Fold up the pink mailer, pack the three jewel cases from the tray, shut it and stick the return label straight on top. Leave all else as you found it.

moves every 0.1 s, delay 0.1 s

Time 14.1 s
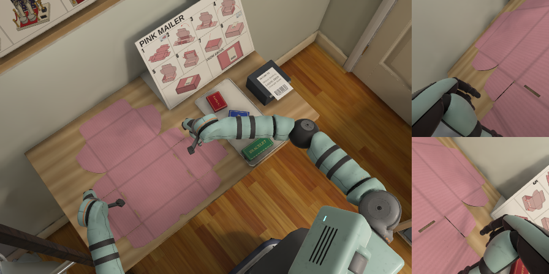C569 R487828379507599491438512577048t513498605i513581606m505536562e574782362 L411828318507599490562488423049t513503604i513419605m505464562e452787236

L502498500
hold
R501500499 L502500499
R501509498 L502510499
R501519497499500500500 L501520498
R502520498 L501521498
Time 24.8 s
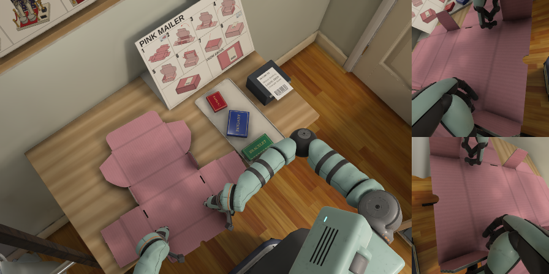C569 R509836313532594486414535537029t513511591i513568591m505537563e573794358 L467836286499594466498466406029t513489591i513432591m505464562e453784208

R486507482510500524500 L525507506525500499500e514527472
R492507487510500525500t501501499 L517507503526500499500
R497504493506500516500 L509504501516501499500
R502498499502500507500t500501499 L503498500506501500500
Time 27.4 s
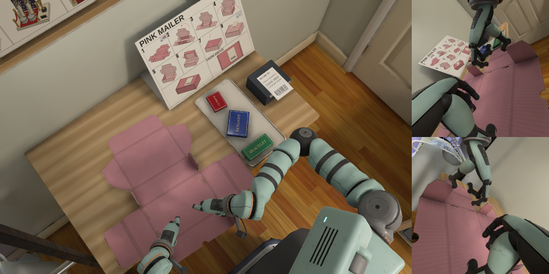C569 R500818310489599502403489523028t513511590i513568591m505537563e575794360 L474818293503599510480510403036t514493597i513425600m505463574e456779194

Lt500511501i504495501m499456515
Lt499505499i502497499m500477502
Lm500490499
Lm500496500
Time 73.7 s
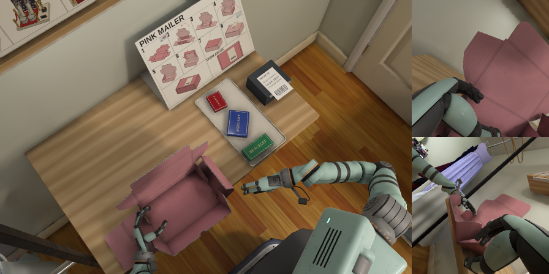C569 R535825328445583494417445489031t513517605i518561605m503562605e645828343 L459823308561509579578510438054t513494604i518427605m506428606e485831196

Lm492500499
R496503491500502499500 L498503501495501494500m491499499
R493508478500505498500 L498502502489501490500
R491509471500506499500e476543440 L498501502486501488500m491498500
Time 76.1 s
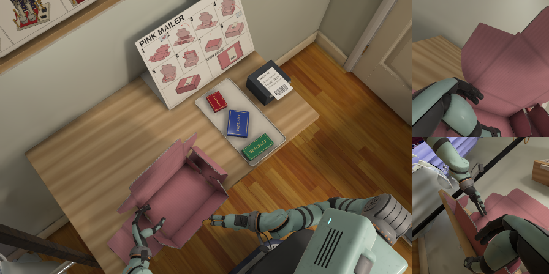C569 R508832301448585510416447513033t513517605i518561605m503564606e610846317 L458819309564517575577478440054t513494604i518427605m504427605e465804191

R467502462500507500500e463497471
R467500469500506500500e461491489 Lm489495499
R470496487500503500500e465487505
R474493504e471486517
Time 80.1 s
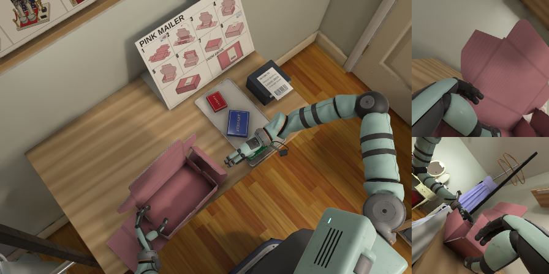C569 R520823355444575464438433459032t513517605i518561605m503562605e617763376 L459822309555510583583510444054t513494605i518427605m503427605e484829193

R489499510 L499508499
Lm493501500
R499499499 L500508499m493500500
hold
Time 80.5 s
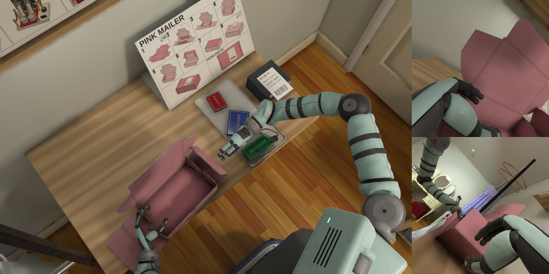C569 R516823359447573457444431454032t513517605i518561605m503562605e606765375 L459823309555510583583509444054t513494605i518427605m504427605e483828193

hold
R488498495499497501500
R473495488497494503500 L499508500
R465493482498493502500 L498508500m493502500
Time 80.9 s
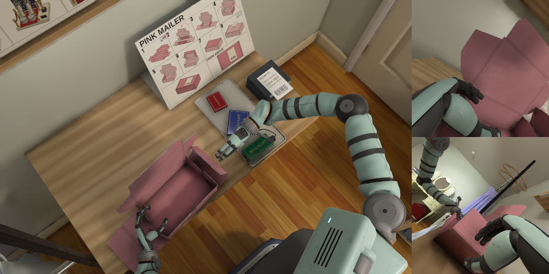C569 R512823358447571454446430453032t513517605i518561605m503562605e604766375 L459823309555510583583509444055t513494605i518427605m504427605e483828193

R464492479500495500500 Lt498500499
R466495479504498496500
R469500480509499491500e469483488
R475503485513500487500e469476486 Lm492501500
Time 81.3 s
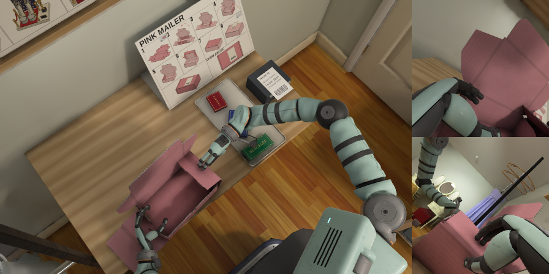C569 R498821349453574453447433448032t513517605i518561605m503562605e590767371 L459823309555510583583509444054t513494604i518427605m504427605e483828193

R483505492514501486500e475475486
R492502498509501492500m500499500e486483491
hold
Rt499502500 Lt497501501
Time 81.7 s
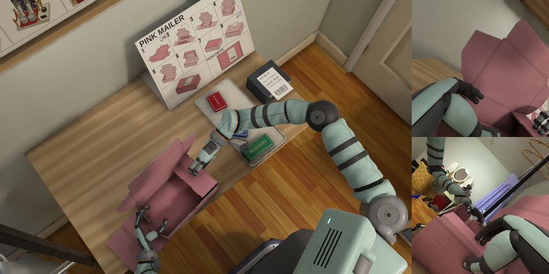C569 R492822346464587465438450439034t514515605i518561605m503562605e580758366 L459822309555510583583509444055t513494604i518427605m504426606e483828193

R499500500t499503500m500498500 L499500500500500500500
hold
Rt498504499 L499502500
Lt499499500
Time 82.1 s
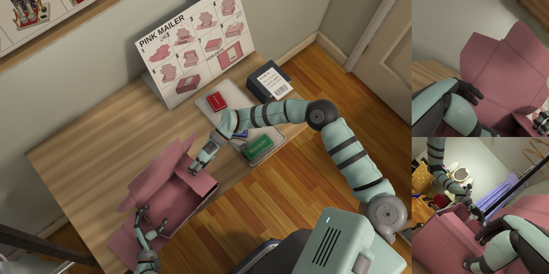C569 R492822347465587466438451439034t514515605i518561605m503562605e580757366 L458822309554511583582511445055t511496605i518427605m500428606e483828193

Lt500499500
Rt498505499 Lt500498499
R499500499500500499500 L500504500m497500499
R497503498507499492500t498505499 L500507500500500496500t500499499
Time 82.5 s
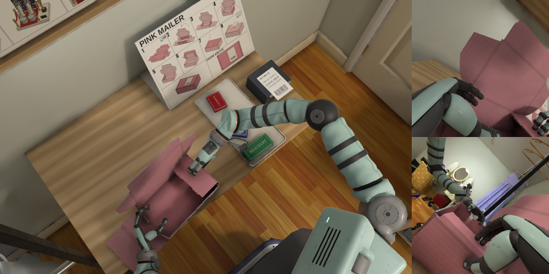C569 R492822346465587466438451439033t513515604i518561605m503562606e580757366 L458822309554511583583511445054t512494604i518427605m500428605e483828193

R494508497516499484500 L500511500500500494500m498499500
R492511496519500481500t498505500 L499511500t499500500
R493514497518500481500t499504500e469482470 Lt498501500m498499500
R494520498518500481500t500504500m500499499e472494473 Lm497500500
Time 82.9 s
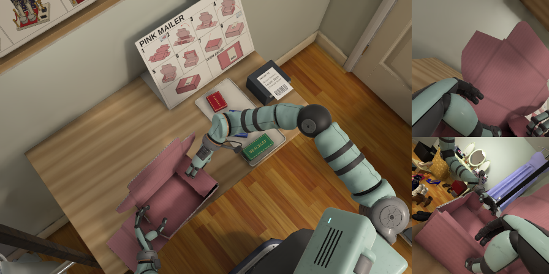C569 R491826346486598486431480431031t511517604i518561605m503561605e571749358 L458822309555509583583509445053t515493604i518427605m503426605e484829194

R495523498517500483500e473501474 L500509501
R497516498511500489500t501504500e483502482 Lt496502500
R499506499e494501493 Lt495502500
Rt502504500m500500501
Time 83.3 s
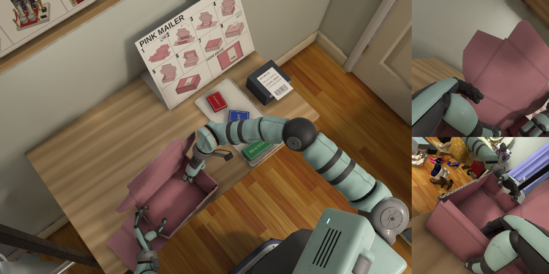C569 R490834346506600505429508430032t511517605i518561605m503561604e560748348 L458823309555509583583509445054t515494605i518427605m505427605e483829194

Lt494501500
Lm494500500
Ri500497500 Lt494501499
Rt501502500i500495500 Lt494501499m493500500
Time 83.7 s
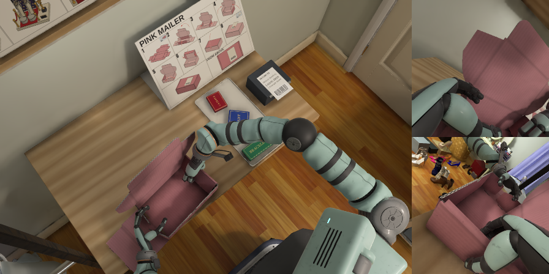C569 R490834346506600505429508430032t512517605i518561605m503561605e560748348 L458823309555509583583509445054t514494605i518427605m505427605e483829194

Rt501503500i500499500
Rt502515497i499493498m500496499 Lt494502499
Rt504528491i499486495m500492497 Lt494502499m492499499
Rt505535486i499480493m500489496
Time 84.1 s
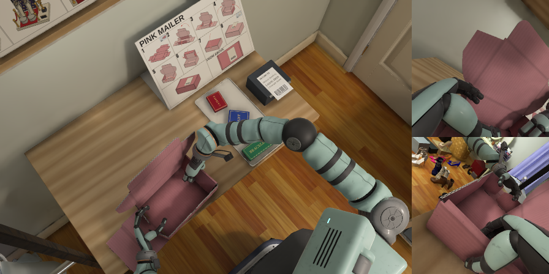C569 R490834346506600505429508430027t512519605i517558605m503559605e560748348 L458823309555509583583509445054t513494605i518427605m505427605e483829194

R499499499499500501500i500485495
R499498498495500505500t504532486i500490497m500494499 L500509500500500496500t495502499m492499500
R499497498490500509500e520514525
R499497500488500511500 L500509499t496502499
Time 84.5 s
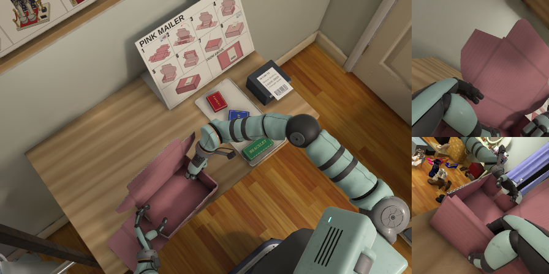C569 R491834347501600500429501430010t512527603i517549603m503550602e562748350 L458822309555510583583509444054t511494604i518427605m504427605e483828194

R500497502489500511500t503528487i499486495m501494498
R500498501492500509500t503526488m501493497 Lt497502499m492500500
R499499500494500506500t503524489i500484493m500492496
R499499501495500504500m500491496 Lt497502500
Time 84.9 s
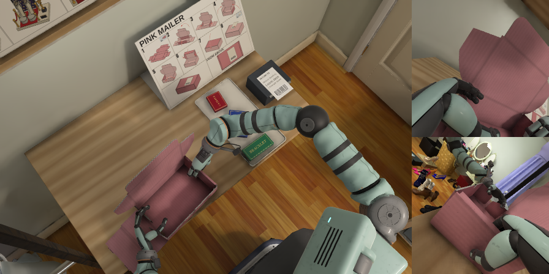C569 R492833347487598487430481431007t512532602i516550604m504551603e571755360 L458822309555510583583509445055t511494604i518427605m504426605e483828193

R500498501496500504500 Lm492501500
R500498501496500504500t502522490 L500509500t498502500
R501499501497500503500
R501499501498500502500
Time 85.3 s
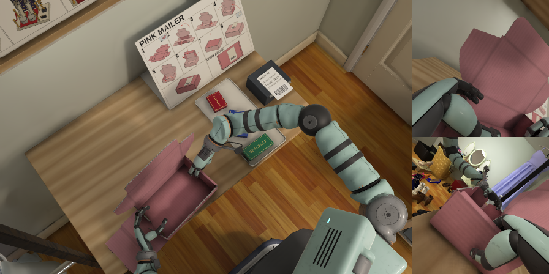C569 R492833348481596481431474432005t513533602i520550604m504551604e574759363 L458822309555509583583509445056t512496604i518427605m504426606e483828193

R500499501t502520490m500490494 Lt498500499m492501499
hold
hold
Lt497501500m492501500
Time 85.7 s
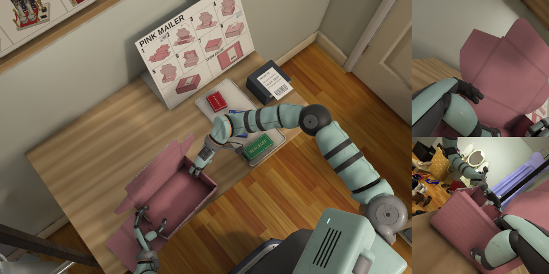C569 R492833348481596481431473432005t513533602i520550604m504551604e575760363 L458822309555509583583509445055t513494604i518427605m504427605e484829193

Rt501519492 Lm491501500
R502498501t501517493i496486493 L503507501
R505499501t501515494i497487494 L506506502
R514499503499500500500 L514506504500501496500
R523498505t501513495 L522506506
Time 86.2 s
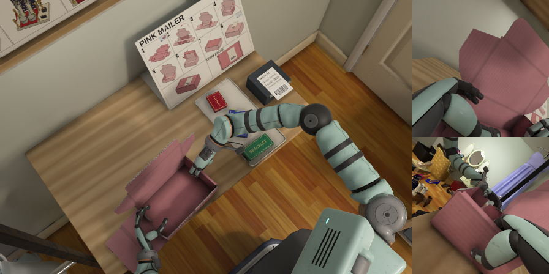C569 R493833348481596481431473432006t512533602i518551604m504552604e576759364 L459822309555509583583509445056t512495604i518427605m503426605e483828193

R528498505500501500500 L527506507499502496500t498501500m493503500
R528499505t501512495i498487494 L527506507
R527499505500501500500i498487495 L527506506499501497500t499501500e497498500
R527499505500501499500 L527505506499502497500t499500500m494505500e508509504
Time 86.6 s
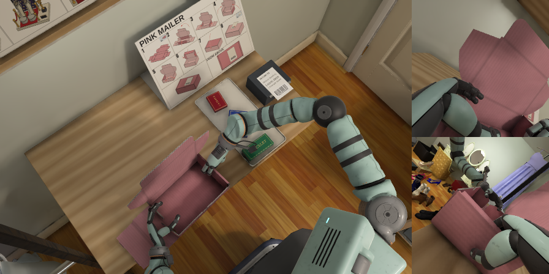C569 R505833350481597482430474433006t513533602i518551604m504552604e585756368 L470822312557509582582509443056t512495605i518427605m502425606e481826192

R527499505t500512496i499488495 L527505507499502496500m494505499e519519507
R525499505500500499500 L526503506e524522509
R516499503 L517492504t499500499m495505499e520517509
R507499501500500500500 L506481502e511511509
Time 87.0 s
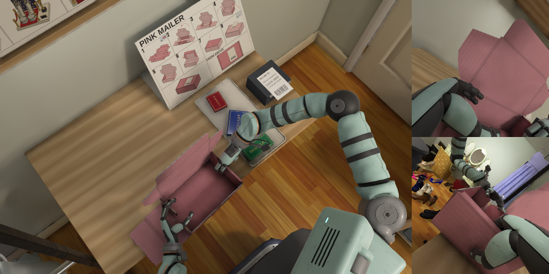C569 R515834351482597483429475434006t512533602i517551604m503551603e594753371 L480821314558509581580509441055t511495605i518427605m501426605e487832194

R502502500 L500474500t501500500m498503500e504506509
R501504499 L500473499m504499501e500503509
Rt501512496m501490494 L501483499t502500501m505497501e499501506
L501494499t501500500m505497500e499500503
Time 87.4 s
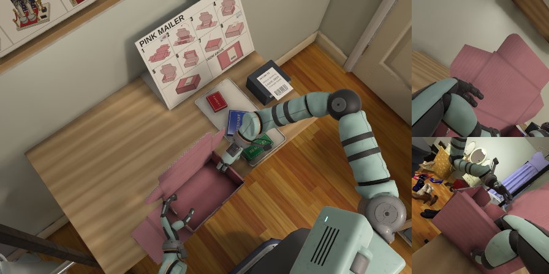C569 R516834352482597483429476434006t512532602i517550604m504551603e595753371 L480811315558508581581506441054t512495604i518427605m500429605e490835198

Le499500501
hold
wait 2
L502498499
hold
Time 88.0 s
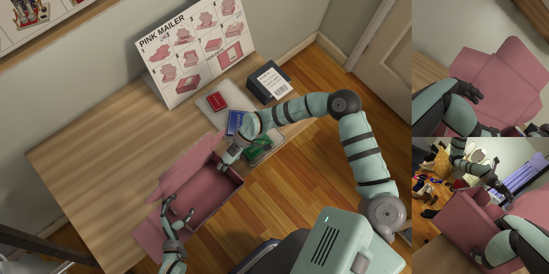C569 R516834352482597483429476434005t512532603i517550604m505551603e595753371 L480811315558508581581506441055t512495604i518427605m503427605e490835198

hold
Rt500511496i500489496m499490494
hold
hold
L508498504500508510500t500494500i500505500m500505500
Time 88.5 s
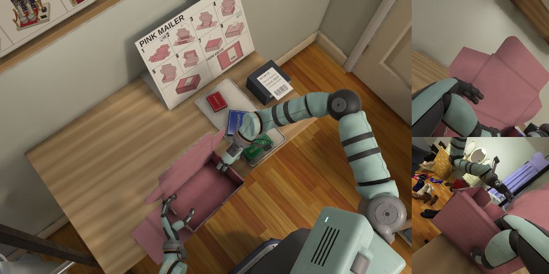C569 R516834352482597483429476434005t512532603i517550604m503551603e595753371 L481811314558508581581506441055t512495604i518427605m503427605e490835198

L515497509499516520500e453466502
R500502499 L516497511498518523500t500494500i500505500m500505500e451461508
L516498511498518524500t500495500i500505500m500505500e459464514
L516497510499518524500t500496500i500505500m500505500e469473519
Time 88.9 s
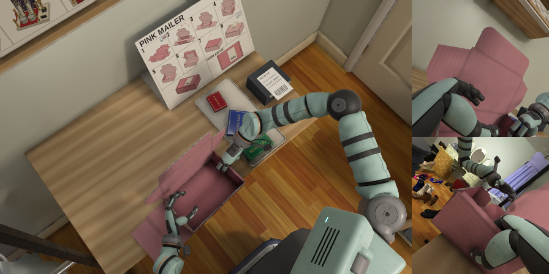C569 R516834352482597483429476434005t512532603i517550604m503550602e595753371 L486811318569524569565523427045t513489604i518432605m503431605e475824200

L517496510499518523500t500496500i500505500m500505500e478481524
L517497511498518524500t500496500i500505500m500505500e482485528
L518497511498518524500t500496500i500505500m500505500
R501501499 L518497510498518523500t500496500i500505500m500505500
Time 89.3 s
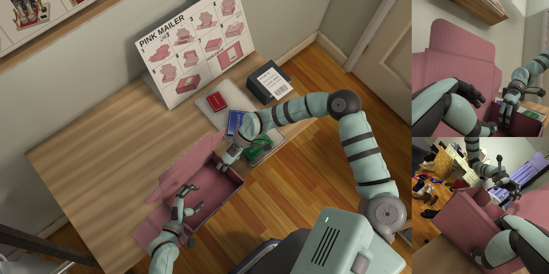C569 R516834352482597483429476434005t512532603i517550604m503550602e595753371 L493811322571551549531539413034t513485604i518438605m503437605e465815209

L518497510498518523500t500496500i500505500m500505500
L519497511498518523500t500496500i500505500m500505500
L519497511499518524500t500496500i500505500m500505500
L519497510499518524500t500496500i500506500m500505500
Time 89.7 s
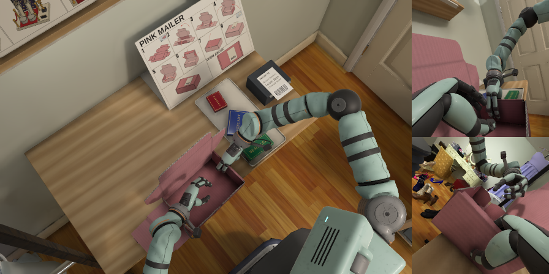C569 R516834352483597483429476434005t512532603i517550604m503550602e595753371 L501812326559576528491541409024t513480604i518444605m503443605e459807224

L520497510498517523500t500496500i500506500m500505500
L523498513500516521500t500496500i500506500m500505500
L526500516502516519500t500496500i500506500m500505500
L531503520504514515500t500495500i500506500m500505500
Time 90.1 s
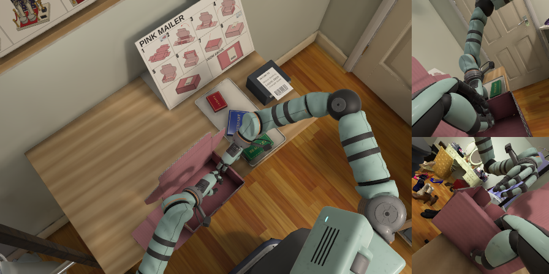C569 R516834352482597483429476434005t512532603i517550604m503550602e595753371 L509812331535593515455530416013t513476604i518451606m503449605e457799241

L534505522506512511500t500495500i500506500m500505500
L526508517505508507500t500495500m500505500
L514510510503504504500t500495500m500504500
L506506504t500495500m500503500
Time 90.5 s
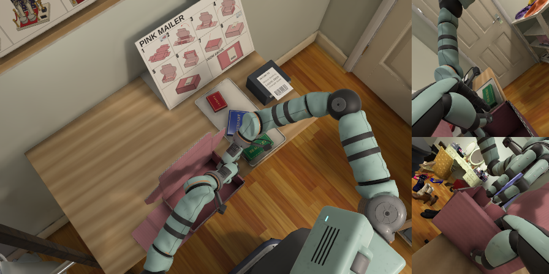C569 R516835352482597483429475434005t512532602i517550604m503550602e595753371 L521815340520597516435525428001t513470605i518457606m503455605e462798256

Lt500495500
Lt500497500i500501500
Ri500491496 Lt500495498i500502499m500502499
Lt500496498i500502499m500501499
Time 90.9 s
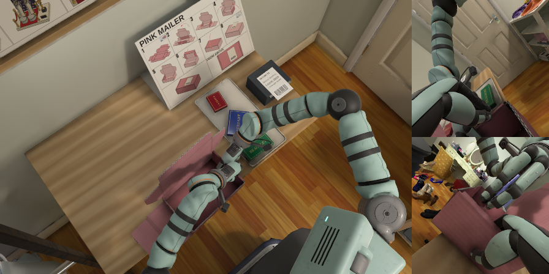C569 R516834352482597483429475434005t512532602i517550604m503550602e595753371 L523817341519597517434525429000t513467605i518458605m503458605e464799258

Lt500495498
Li499503499
L500499498
hold
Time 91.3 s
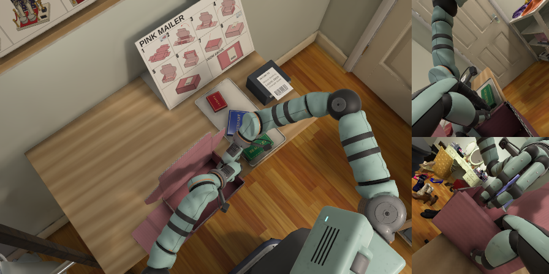C569 R516835352482597483429475434005t512532602i518550604m503550602e595753371 L523817341519597517434525429000t512466604i518458605m503459605e464799258

L500498499t501496499
hold
hold
Rt501516494i499488495m501489493 L500502500
Rt501517493i499487495m501488493 L499504500501501501500
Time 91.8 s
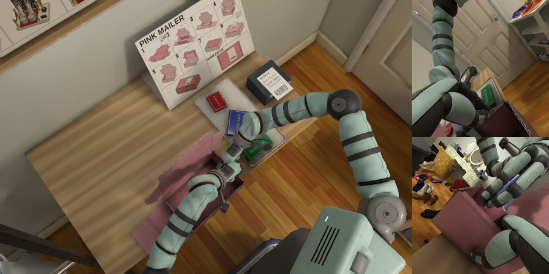C569 R516835352482597483429475434005t512532602i518550604m503550602e595753371 L523817341519597517434525429000t512466604i517458605m503459605e463799257

R500502499501501499500t501519492i499485494m501486492 L500507499
L500509499
R499503498501501499500 L500509499
R499504499502501498500 L500512499i500506498m500502500
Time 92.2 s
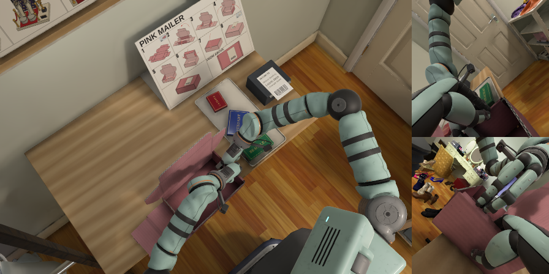C569 R516835352483597484428477434003t511533602i517548604m500549602e595752371 L522819341518597518433526430000t512466604i517458605m503459605e464801257

R498505499505500494500 L500513500
R498506498508500490500 Li500506498
R498507498511500488500 Lt501496499
R498507499512500487500
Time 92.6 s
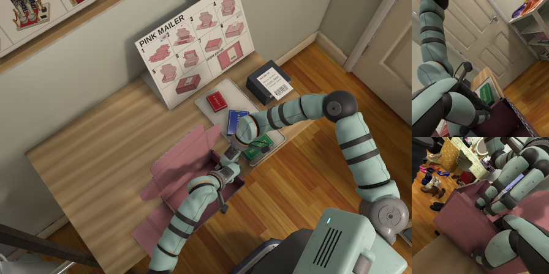C569 R516835351494600494426491433003t510532603i517548604m500548601e589747368 L522820341519596519434527430000t512466605i518459605m503461604e464802256

R499507499512500486500t506526486i500485493m503495500
R500507500512500486500
R501507501508500491500
Lt500496498i500505498
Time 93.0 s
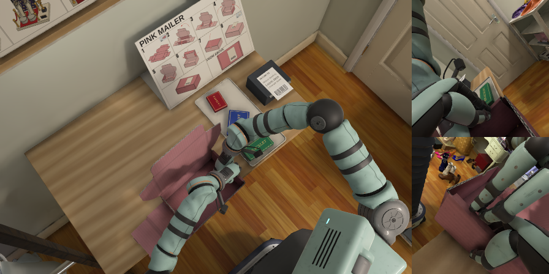C569 R515835351512599511427517434003t512531603i521546603m503548602e575737356 L522820341519596519434527430000t512466605i518459605m503461605e464802256

Rt504527486i495487494 Li500505498
R503506500500500499500
Lt500497499i499501500m500499500
Lt501496499
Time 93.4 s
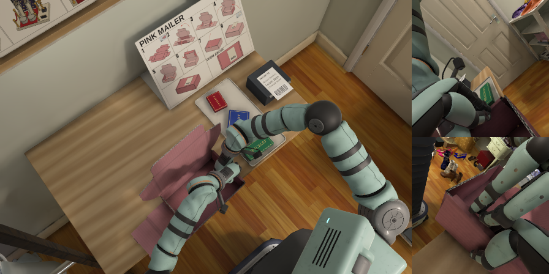C569 R515836351514598512427518434004t511531603i515547603m503549603e573736354 L522820341519596519434527430000t512467604i518460605m503461604e464802256

R501505502500500500500t504520491i502488495m501496498
R501503502496500504500t502507498i501496499m500499500
R501501502493500507500t500499500i500501500m500501500
R502499502492500509500t500499500
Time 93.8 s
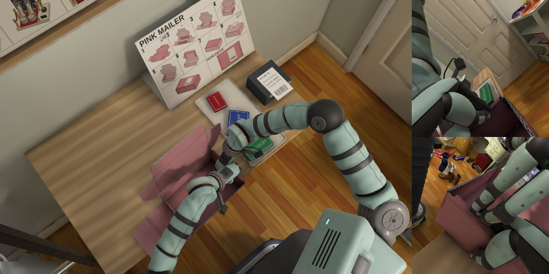C569 R515835351510599508427513433005t511530603i516547603m503549603e575737356 L522820341519596519434527430000t512466604i518458605m503460605e464802256

R502497501492500509500t500499500i499502500m500502500 L501510500
R501497501495500505500t500498500i499502500m500503500 L501507500
Rt501493500i500506500m500506500 L501502500
Rt501490501i501513501m500510501 L500497500i500505498m500501500
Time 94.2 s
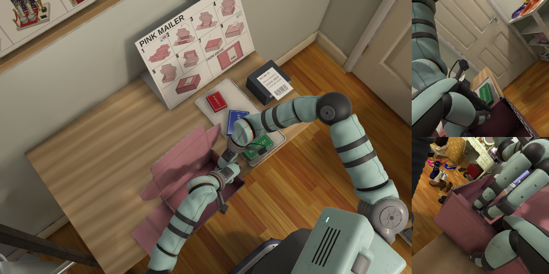C569 R515835351500600500426500433011t511528603i515551604m503552603e583741363 L522820341519597518433526430000t512466604i518459605m503460605e464802256

Rt501491501i502511502 L500495499e501499503
R501498499t501494501m500505502 L501499498e502503501
Ri502501500m500503501 L502505498t500496499i500499500m500499500e503506499
L501509499
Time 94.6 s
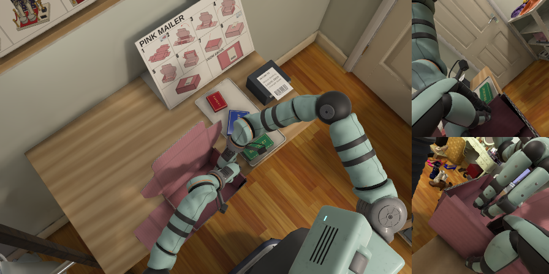C569 R515835352500600500426500433031t512518604i517562605m503561605e584741363 L522820341518597517433525430000t512468604i518461604m503460605e464802257

Rt501499500 L501510499t501496499
L501506499
Rm500499500 Lt501496498
Ri500500501
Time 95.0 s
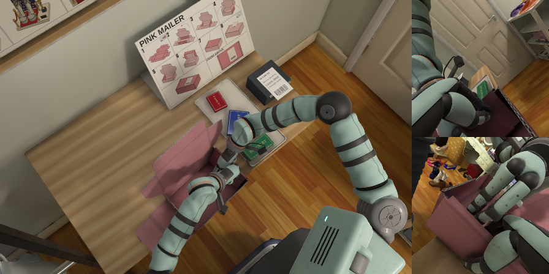C569 R515835352500600500426500433033t513516604i518562605m503562605e584741363 L522823341518597518433525430000t512467604i518461605m503460604e465804256

hold
Lt501497499
Rt500501500 Li500499500
R501499499
R502499498i500499499m501499500
hold
Lt500497499i501498500
